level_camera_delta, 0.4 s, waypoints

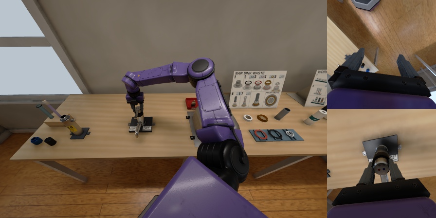R -163 501 491, 0 100 1, 100 0 2, 41. L -545 265 -36, 0 100 0, -69 0 -73, 94. Base. Head -46 45. Camera 664, 0 71 70, 100 0 0

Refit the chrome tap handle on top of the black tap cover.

R500497500499500500460 L499500501 B500500500
